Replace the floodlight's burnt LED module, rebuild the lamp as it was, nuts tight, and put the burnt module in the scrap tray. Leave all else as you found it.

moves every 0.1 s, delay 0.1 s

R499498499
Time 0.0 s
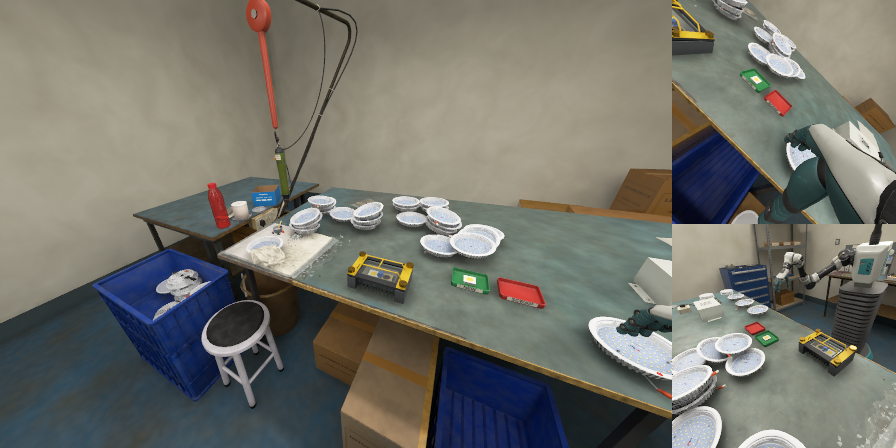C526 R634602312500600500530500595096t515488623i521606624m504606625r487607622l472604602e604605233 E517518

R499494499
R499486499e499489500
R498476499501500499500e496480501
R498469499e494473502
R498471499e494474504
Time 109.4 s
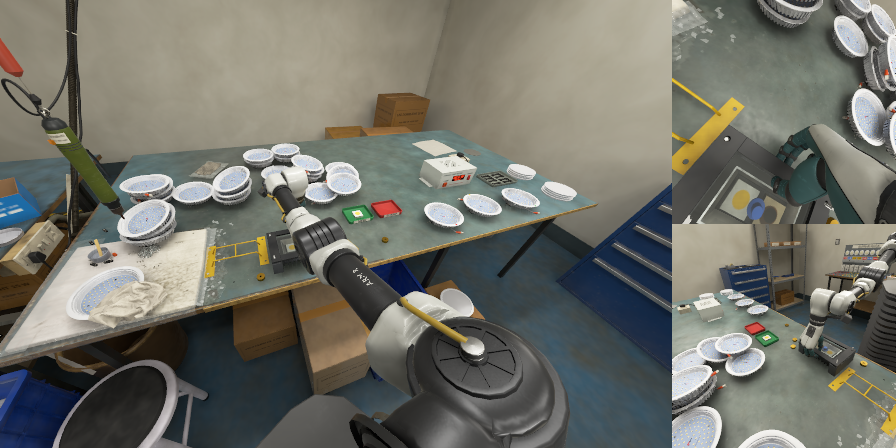C541 R468645406513592464469539587015t515530624i523561625m506561625r490540564l479539558e498591327 E455538

R501495496511500504500r500500497
R501495496514500505500t500508498i499494499l500500498
R501494496517500506500r500500497l500500498
R501495495519500507500t500508498l500500498
R501495495519500507500t500508498r500500497l500501498
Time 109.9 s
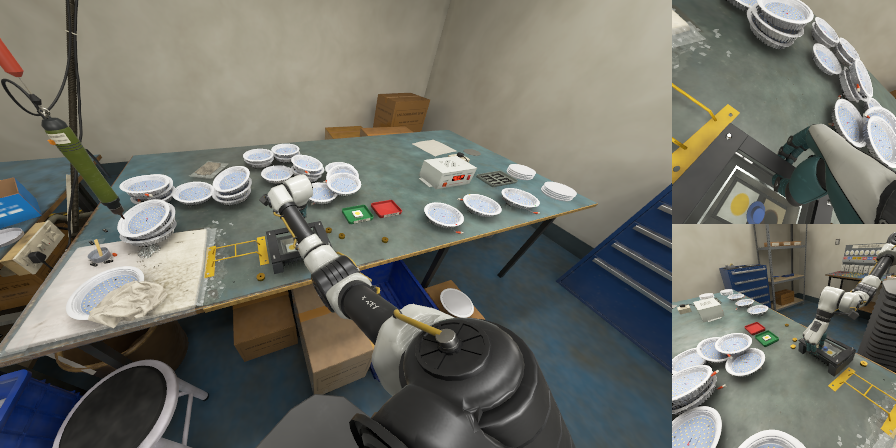C541 R468643406505599487467514593011t515533623i523559625m506558624r491540560l479540554e509610318 E455538

R501495496519500507500t500508498i500496499m500499500l500501498
R501496497518500507500t500504499i500498499m500499500l500500499
R500496497516500506500t500499500i500501500m500501500r500500501l500499501
R500496498515500506500t500496500i500502500m500503500
R500496499515500506500t500495500i500503500m500504500
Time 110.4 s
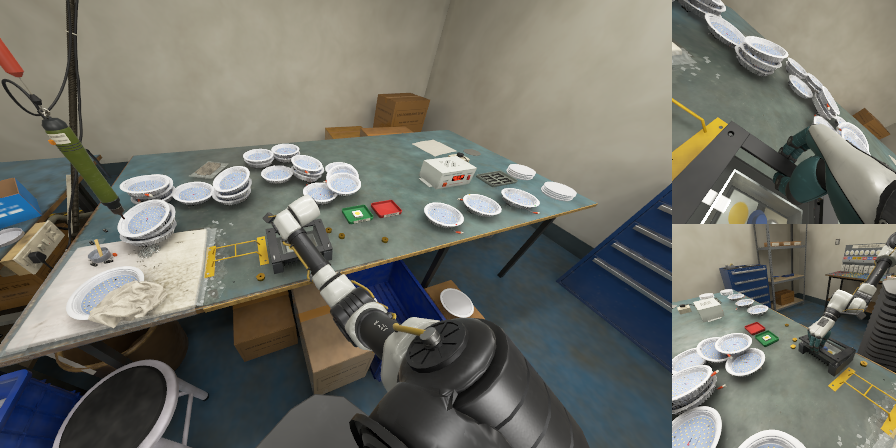C541 R468642406493598520468479592010t515533623i523559625m506557623r491540559l478540553e519621308 E455538

R500497499517500506500t500497500
R500497498518500506500
R501497497518500506500
R502497497519500507500
R502497497519500507500m500499500
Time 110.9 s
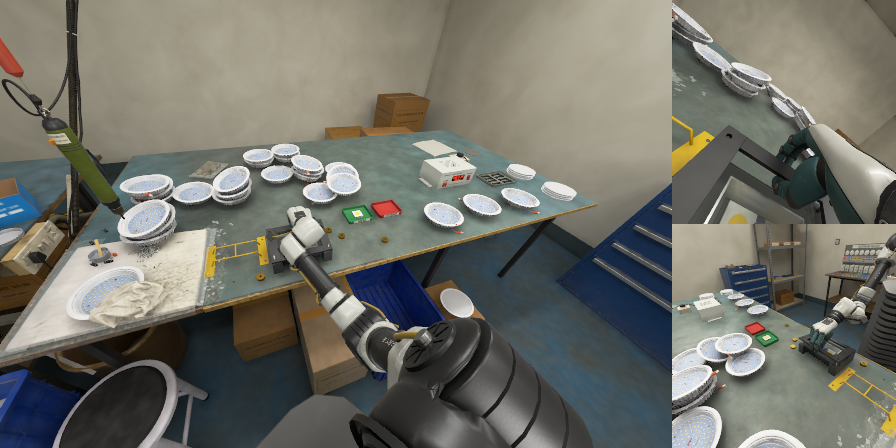C541 R468641407484588545471452583017t515529623i523561624m506561624r491540559l478540554e526628298 E455538

R501498496517500506500
R501497496516500506500t500502500
R501497497514500505500
R500498496513500505500m500498499
R500498496511500504500t500503500
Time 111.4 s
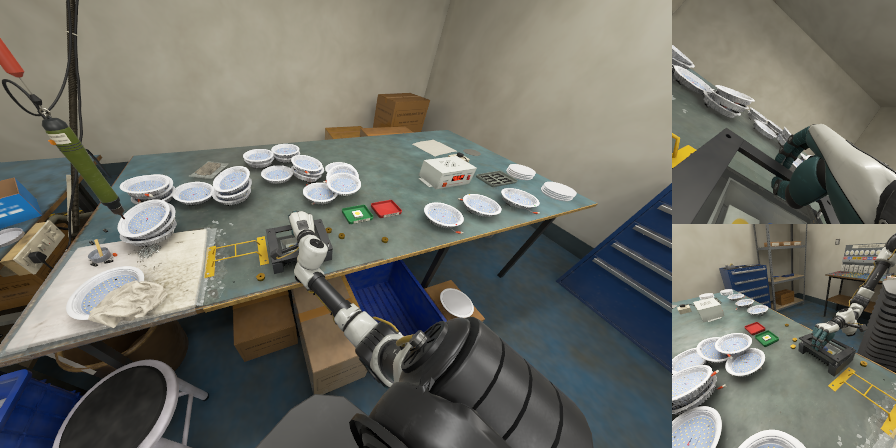C541 R468640407477568569478427564017t515529624i523562625m507561624r491540559l478540554e533629295 E455538

R500498496511499504500
R500498496511499505500t500503499
R500498496510499504500
hold
Rm500501500
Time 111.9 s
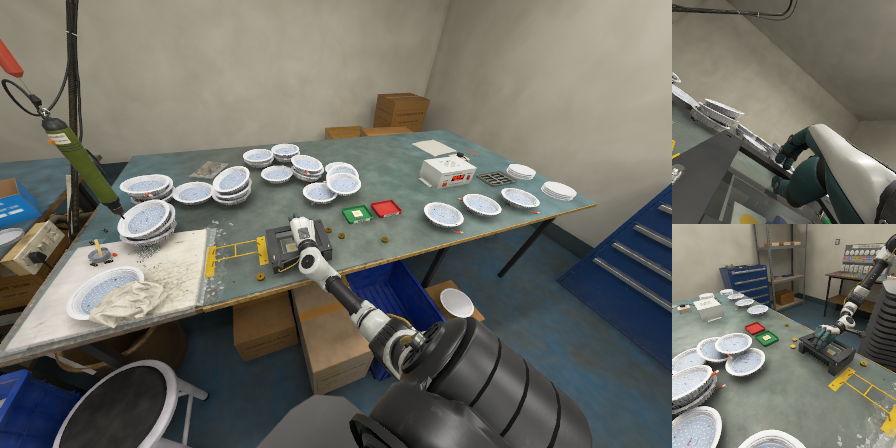C541 R468640406473555579481416551015t515530623i523562625m507559623r491540559l478540554e539628297 E455538

R500497499
hold
hold
R500497498502500501500t500499501i501498501m500499502r499500507l500499506
R500497498503500501500t500498501
Rt500498501i500497501m500498502
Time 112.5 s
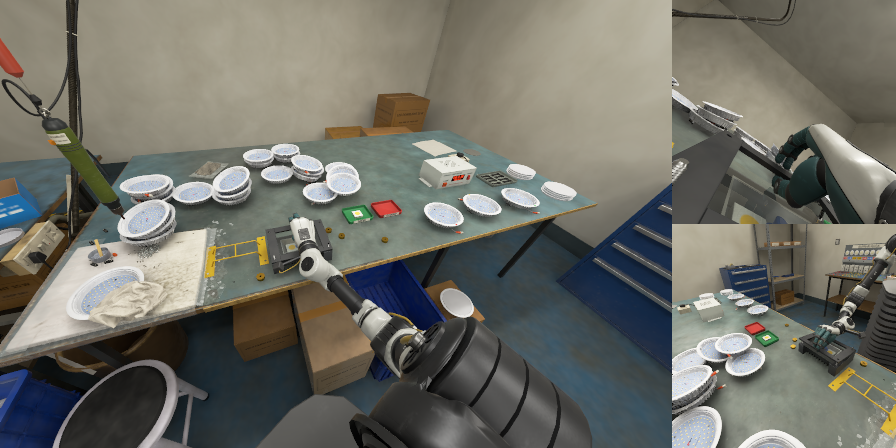C541 R468639406472553580482415550016t515529624i524561625m507560624r490539563l478539557e539628298 E455538

Ri500495500m500496500r500501502
Ri500494500m500495500
Ri500494500m500494500
Ri500494500m500495500
Rt501506499i499497499m500499499
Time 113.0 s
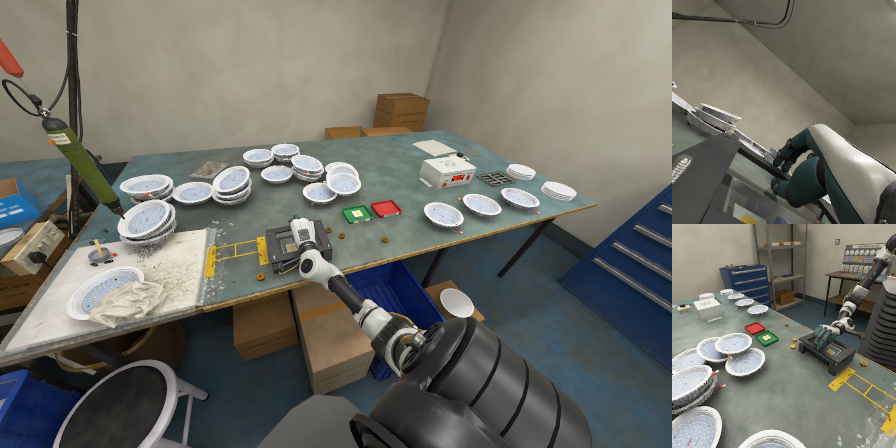C541 R468639406472552580482415549012t515528625i524555626m507555626r490540566l478539560e539627298 E455538

Rt501514496i498495497m499496497r500500498l501501498
Rt502523493i497492495m499493495r500500497
Rt502524492i498490495m499492495l501501497
Ri498490496m499492496r500500497
Rt502521493m499491496r500500497l500500498
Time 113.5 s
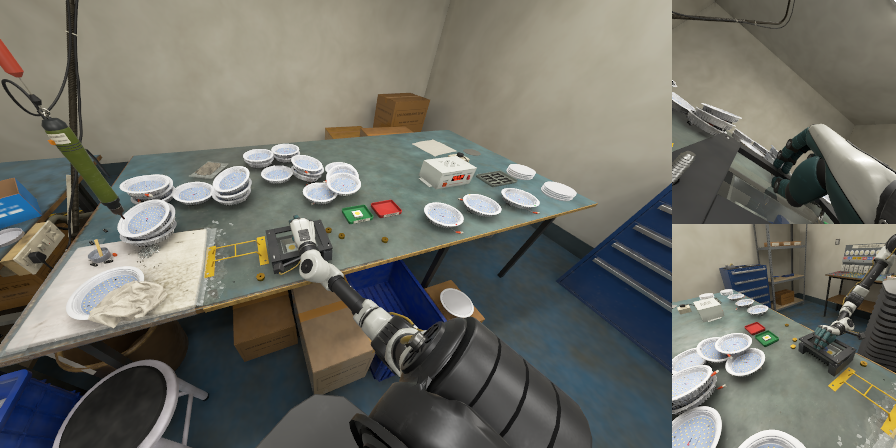C541 R468640406472552580482415549007t515531624i524553625m506554624r490540564l479540557e540627298 E455538

Rr500500497l500500498
Rr500500497l500500498
R500497499
Rr500501497l500501498
hold
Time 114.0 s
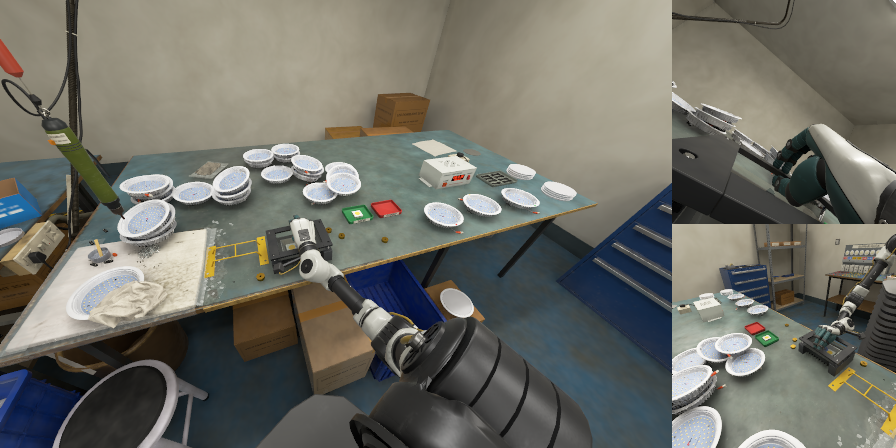C541 R468639406472552580482415549006t514532624i523552625m506553625r490541558l478541553e540627298 E455538

hold
R500486499m500491495r500501498l500501498
R501475499
R506470500
R514473501i498492497r499501499
R527476504500503500500
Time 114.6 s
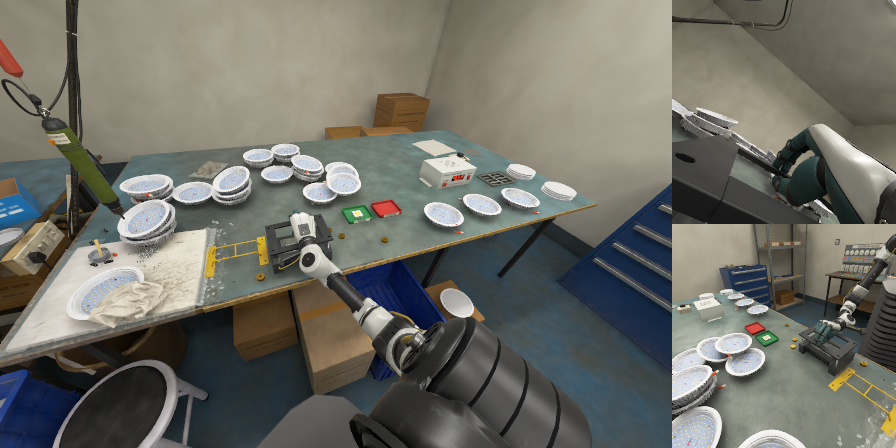C541 R470630407472552580482415549006t514531624i523552625m507553625r490542556l478542551e542627298 E455538

R538480507500506500500
R545485509500509500500
R547488509500511500500
R547491509500511500500
R547492510500510500500
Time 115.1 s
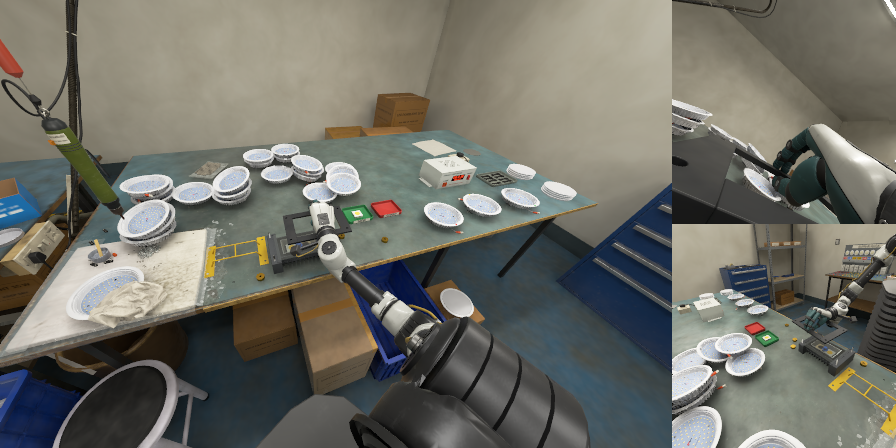C541 R492623411483552583490415551006t514531624i523552625m507553625r489542556l478542551e556622299 E455538

R549494510500510500500
R548495510500510500500
R548499510500511499500
R547504510500512499500
R544514509500511500500
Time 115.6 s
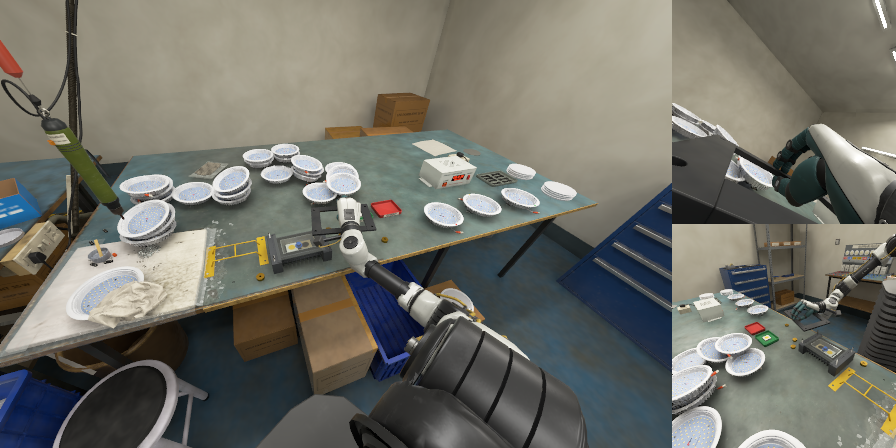C541 R517623417498552585499415552006t514531624i523552625m507553625r489542556l478542551e569613302 E455538

R540522508500510500500
R533532506
R526538505
R518543503i499494498r500501500
R510542501
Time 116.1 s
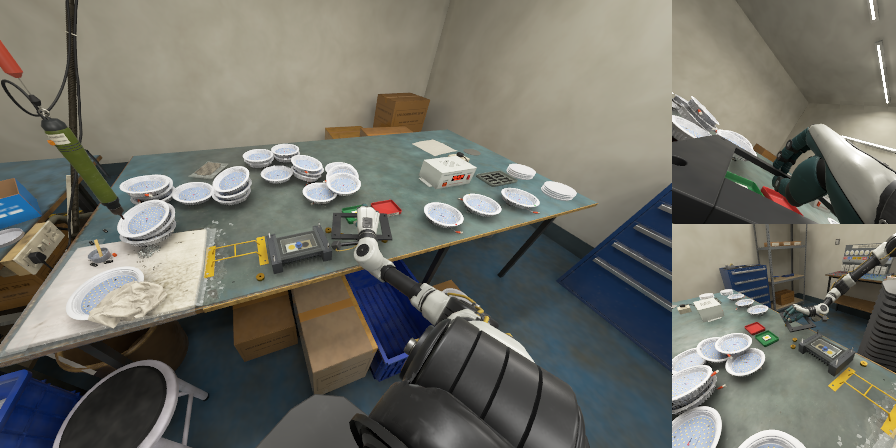C541 R532638420506552585503414552006t514531624i523552625m507553625r489542556l478542551e569614301 E455538

R504535499
R501526499
R500514499
R500507499
hold
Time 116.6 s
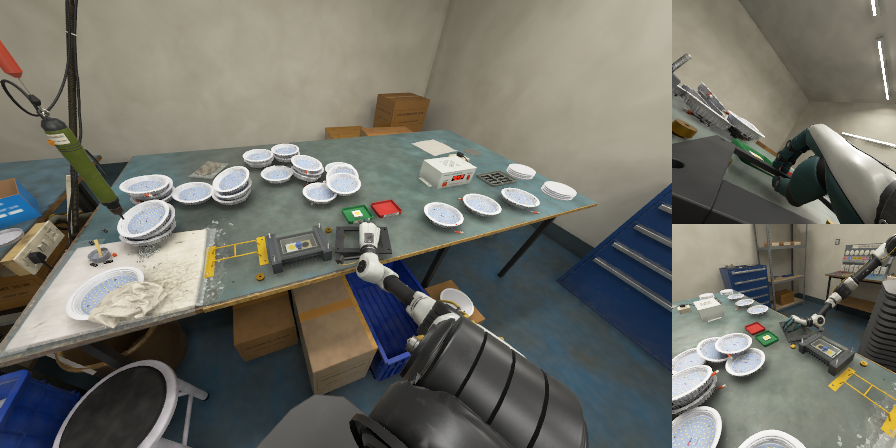C541 R534653421505552585503414552006t515531624i524552625m507553625r490543556l478542551e563617302 E455538

hold
R500497499499500500500
hold
hold
R500497499499500500500t501511497i499497498m499495497
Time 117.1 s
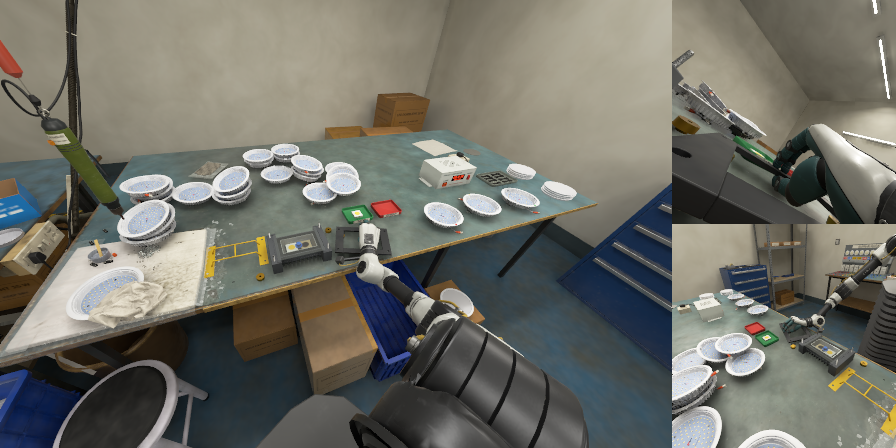C541 R534653421505552585504415552006t515531624i524552625m507553625r490543556l478542551e563617302 E455538

R500495499498500500500t501500500i500499500m500499500
R500494499495500500500t500498500i500502500m500502500
R500494499493500500500t500496500i500504500m500505500
R500495498491500500500t500493499i502516500m500515500r500499502l500499501
R499497496489501500500t500494499i500517499r500500504l500500503
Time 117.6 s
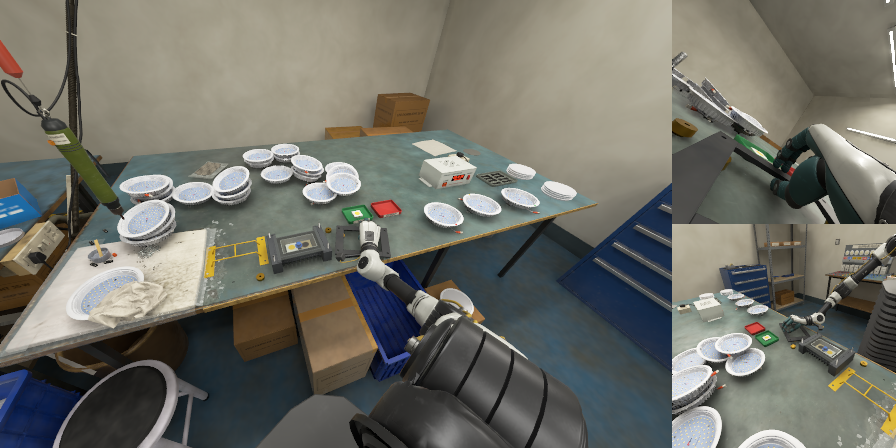C541 R535652421505560580504420560018t515525624i524557625m507559625r490543556l478542551e565616301 E455538

R499497495487500501500t500496500i499515500m500509501r500499504l500499503
R499497493485500501500t500503500i499504500m499502500r501497504l501498506
R500494493484500501500t500504501i500498501m499500500r500497504
R499490493484500501500r500498504l500500503
R498480495490500500500r500500502l500500502
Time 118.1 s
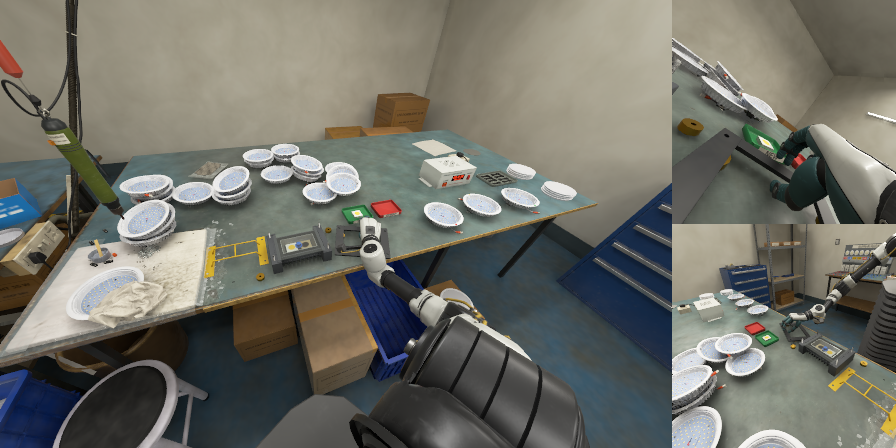C541 R534651417503580560505439579027t515526625i524568625m506568625r490539564l478540558e571614300 E455538

R495469496r500500502
R485460493499501500500
R474457488499500500500r500500502
R469468486495497500500r500501501
R470480488491494500500
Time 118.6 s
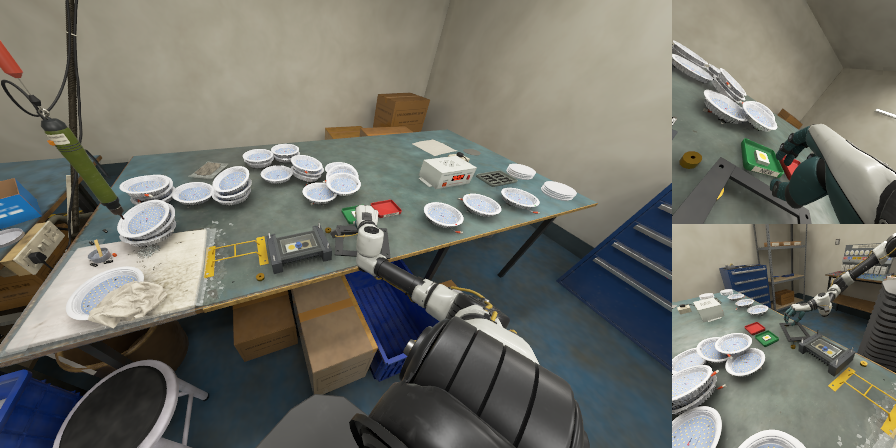C541 R525635413503582557504443582026t515526625i524567625m506568625r490540566l478539559e574609303 E455538

R469490489487492500500
R466494488485490500500
R459498484483489500500
R453502481483489500500
R448505479483489500500
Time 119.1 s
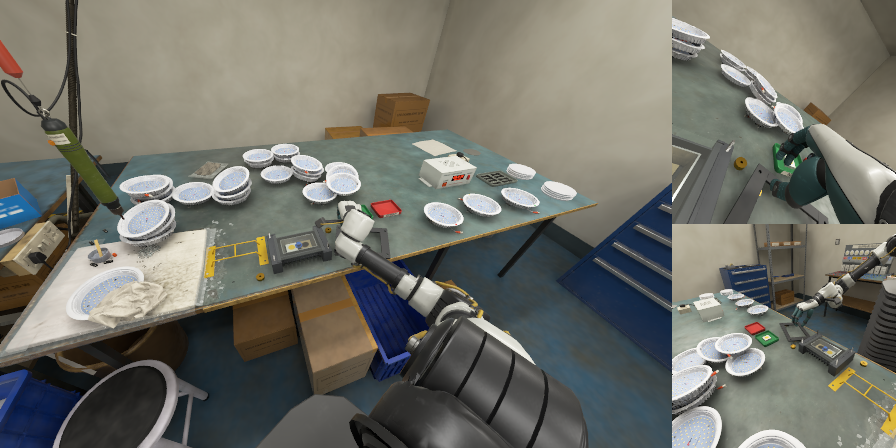C541 R506634406495594534490466593026t515526625i524567625m506568625r490540566l478539559e563614306 E455538

R446506479483488500500
R446506479483488500500
R447507480484489500500
R453505482486491500500
R461504484489492501500
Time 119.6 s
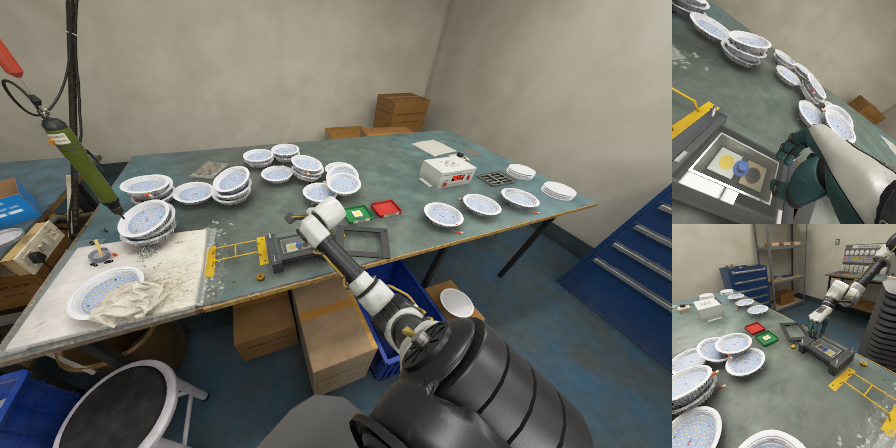C541 R480638395491599505472493596026t515526625i524567625m506568625r490540566l478539559e535622308 E455538

R474502489492495501500
R487501494496497500500
R496499497
hold
hold
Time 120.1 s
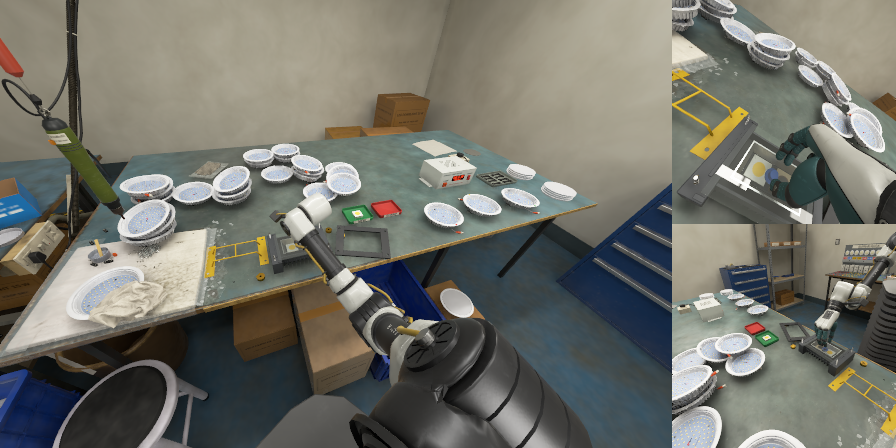C541 R473639392490599497466500594026t515526625i524567625m506568625r490540566l478539559e527622308 E455538

hold
hold
hold
R500499499
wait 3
R500496499
R500495499
R500495499
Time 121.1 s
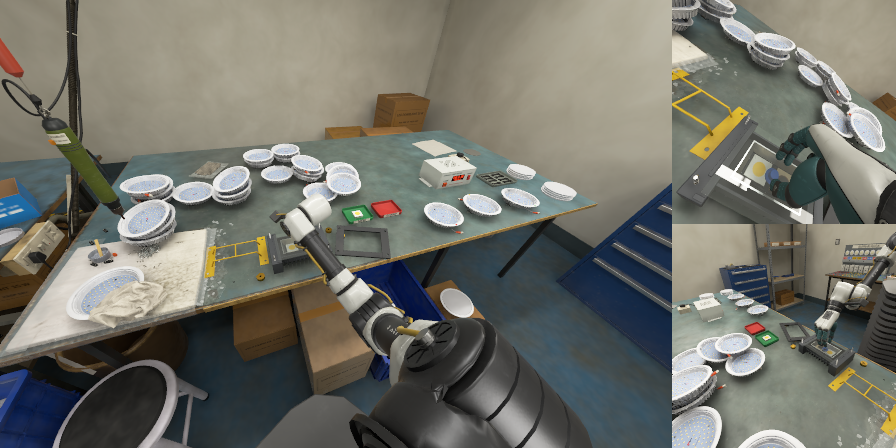C541 R473639392490599497466500594026t515526625i524567625m506568625r490540566l478539559e527622308 E455538

hold
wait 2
Rt500493501i500510501m500504501r500500501
Rt500473501i500531498m500521501r499502515l501499507
Rt498454493i498547490m499538496r497524541l500506529
Rt500449483i497549482m498551486r496566545l495539545
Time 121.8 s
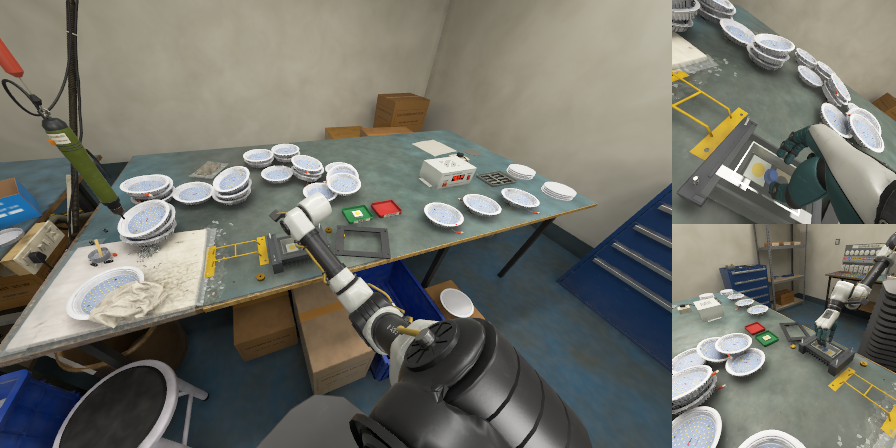C541 R473639392490599497466500594058t515510626i524587626m506580626r490540575l479538563e527621309 E455538

Rt499463481i497533483m498543482r497585522l489578524
Rt500481487i499517489r500566499l491579494
Rt501494494r502526492
Rt501498497i500502499r501510494l500514488
R500499499t501503503i500495504m500495504r500499502l502499501
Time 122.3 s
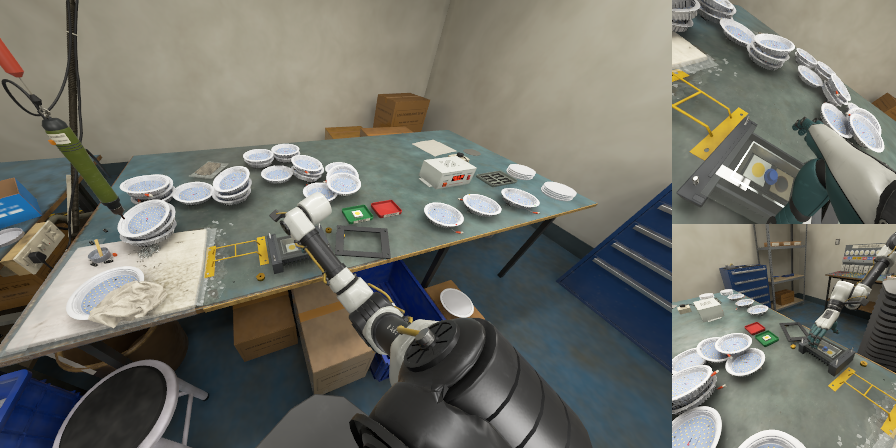C541 R473639392490599497466500594096t514464607i521630607m504630608r488625608l469623586e527621309 E455538

R500505499t500504504m500495504
R501512499499500500500i500495504m500495504
R501516499i500501500m500501500
R500515499t500506503i500498501m500499500
R500514499t500501501i500501500m500501500
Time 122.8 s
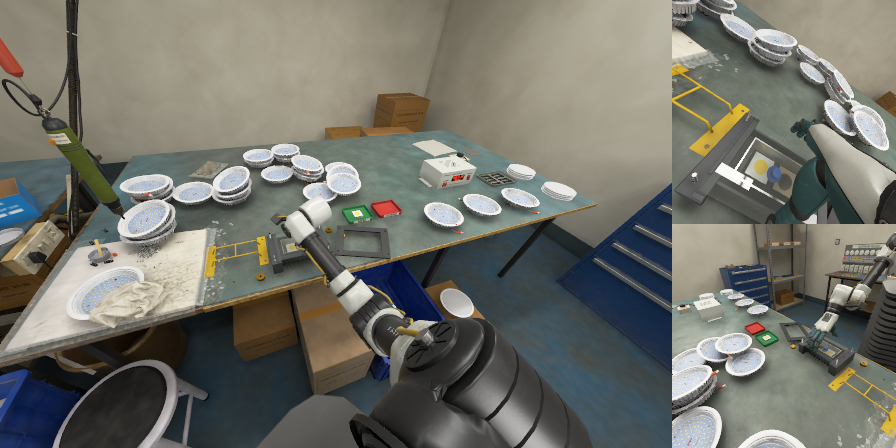C541 R473644392490599496466501594096t515468611i521625611m504626612r487625610l471620589e528623307 E455538

R500512499t500505503i500496502m500497501
R500507499t500510505i499494503m500496502
Rt500499499i500499500m499500500
Rt500501501i500500501m500501500r500495504l501496504
Ri500501500
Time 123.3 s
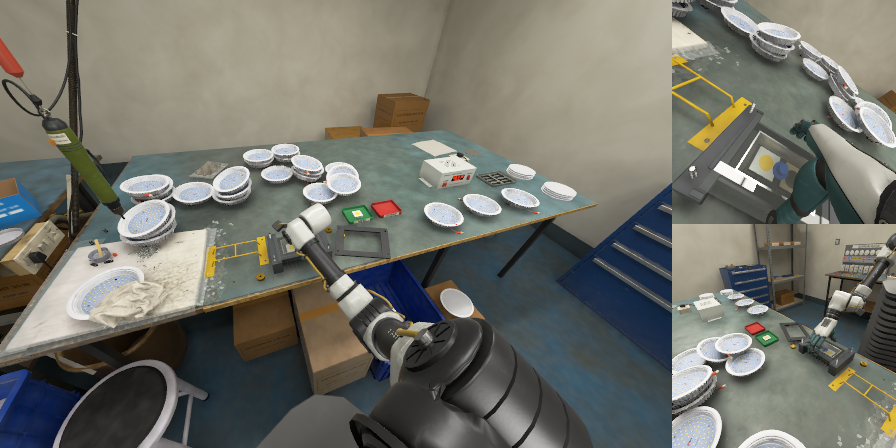C541 R473649392490599496466501594096t515472613i521622613m504624613r487624610l471620590e527623306 E455538

hold
Rt500502502i500499501m500499501
Rt500503502i500499501m500498501r500499501l500499501
Ri500498501m500498501r500499501l500499501
Rt500503501i500498501m500498501r500498501l500498502
Rt500503501i500498501m500498501r500498501
Rt500504502m500498501
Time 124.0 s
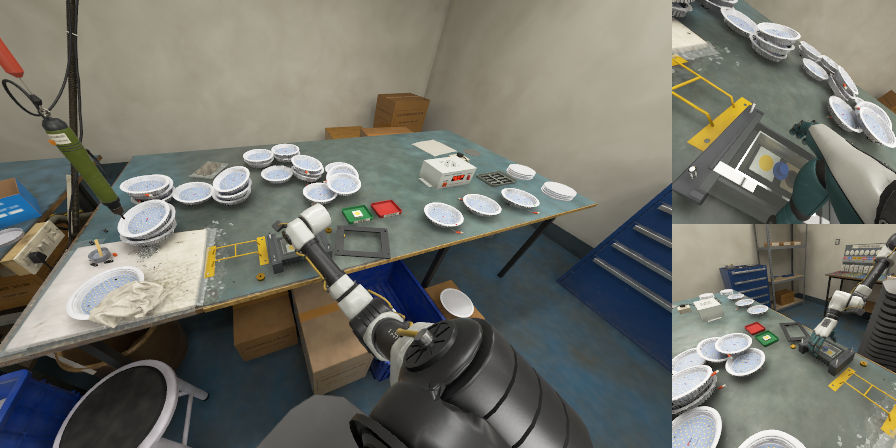C541 R473649392490599496466501594096t515475615i521620615m504621615r487619614l472614595e527623306 E455538

Rt500506503i500497502m500498502l500499501
Rt500506503i500497502
Rt500508503i500496502m500498501r500498501l500499501
Rt500509504i500495503m500497501l500498501
Rt500510504i500494503m500497501r500497501
Rt500510504i500493503l500499501
Rt500512505i500492504m500498502
Rt500513505i500492504m500497502
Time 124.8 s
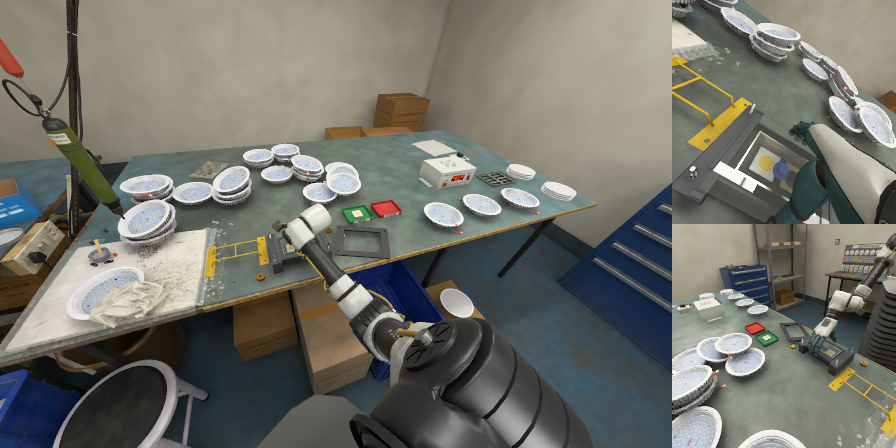C541 R473649392490599496466500594096t515477617i521619616m504617618r487618615l472612597e528623306 E455538

R500498500t500514505i500491504
R499497501t500514505
R499495501t500515505i500490504r500497501
R499492501t500517506
R499488501t500518506m500498500
R499482501
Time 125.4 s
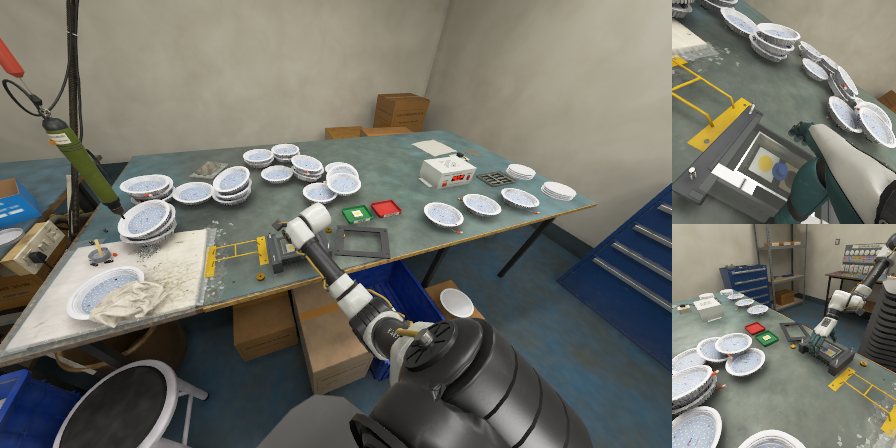C541 R473647393490599496466501594096t514478617i521618616m504616618r487618614l472612597e527623307 E455538

R499474500t501517506
R496467499i499490504r500496502l500499501
R485465497
R471468495
R457478494500500501500
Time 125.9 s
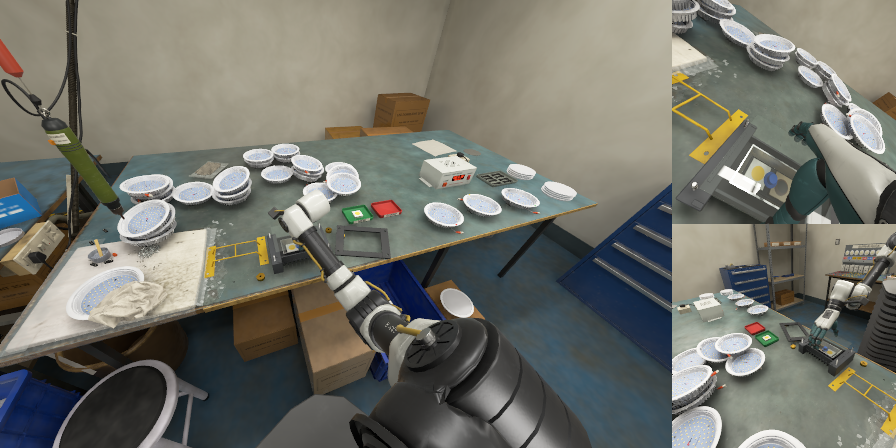C541 R469635392490599496467500594096t515478617i521618616m504617618r487618615l472611597e519620310 E455538

R448489492
R444500491500501501500
R444504492501501501500
R446509492501500502500
R446512492501500502500
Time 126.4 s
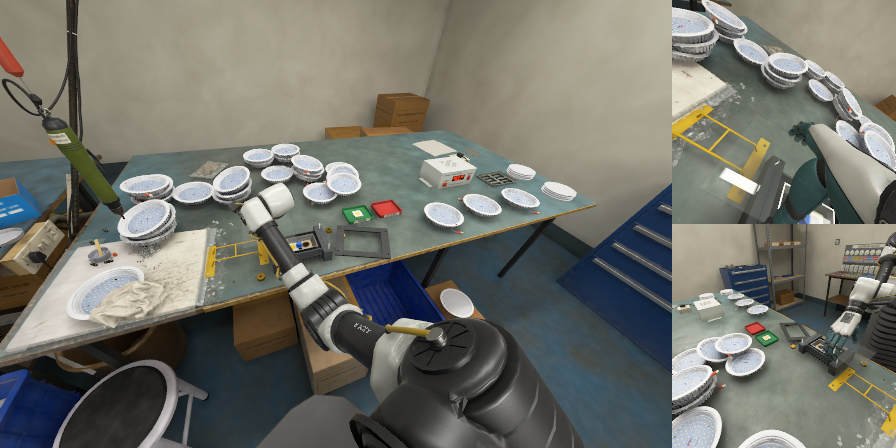C541 R443633389489599496467500595096t515478617i521618616m504617618r487618615l472611597e495614305 E455538

R447517492t500516505m500497501r500495502
R450520493
R461524494500500501500
R475524495
R489518497
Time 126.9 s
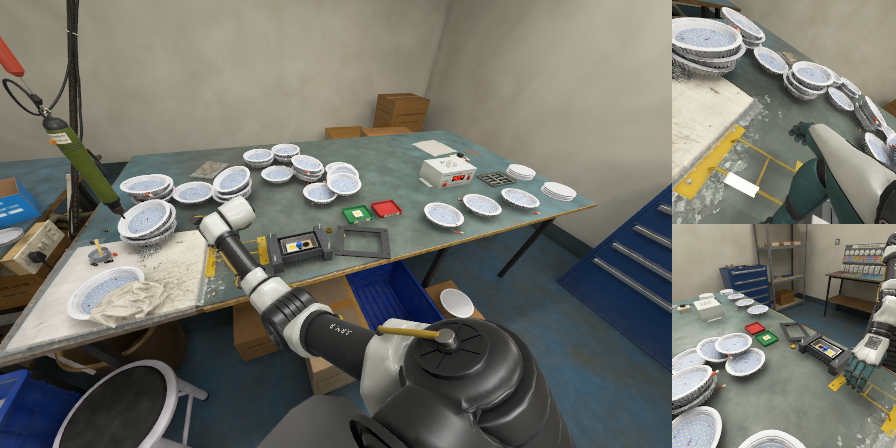C541 R419644387487599496467500594096t516478617i521618616m504616618r487617615l472611597e482607302 E455538

R496510498t498515505r501495502
hold
R501500499
hold
hold
hold
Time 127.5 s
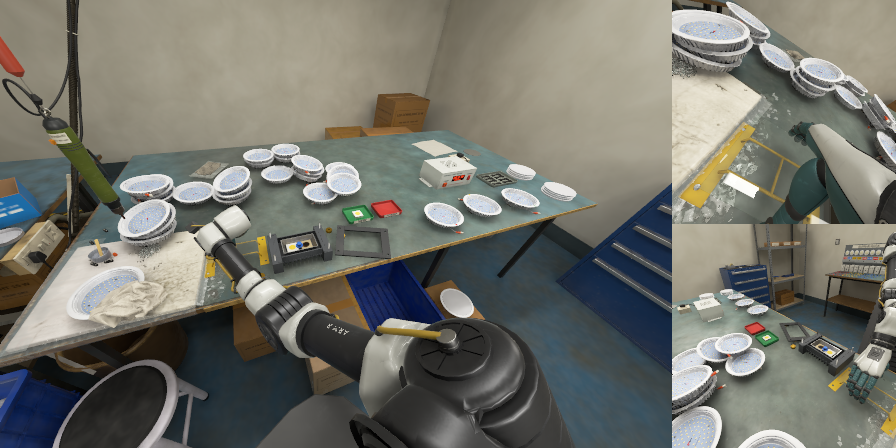C541 R417648386486599496467499595096t515478617i521618616m504616618r488617615l472611597e481607302 E455538

R501504498501500501500
R501510498502500502500
R501513497
R501509498
R500505498
R500502499t498511504i500493503m501498500r500496502
